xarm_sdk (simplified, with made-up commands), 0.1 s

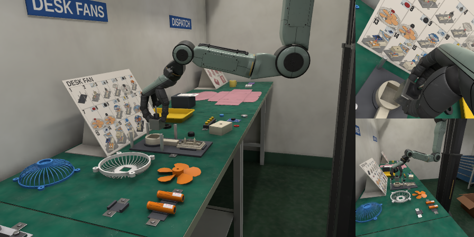R 552 75 904, 0 -1 -100, 99 -11 0, 38, tips 19 26 149, 30 83 150, 8 84 150, -14 51 68. Base. Camera 88 969 1156, 38 -89 -25, -93 -37 -6
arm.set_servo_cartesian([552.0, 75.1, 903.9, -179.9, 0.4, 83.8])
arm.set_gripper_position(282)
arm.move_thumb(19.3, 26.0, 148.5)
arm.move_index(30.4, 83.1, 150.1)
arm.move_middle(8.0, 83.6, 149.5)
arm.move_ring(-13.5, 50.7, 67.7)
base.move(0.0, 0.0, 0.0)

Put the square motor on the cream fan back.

arm.set_servo_cartesian([554.3, 94.8, 892.2, -179.6, 0.0, 88.4])
arm.set_gripper_position(172)
arm.move_thumb(21.6, 50.6, 142.2)
arm.move_index(28.9, 69.3, 146.8)
arm.move_middle(7.2, 72.2, 146.1)
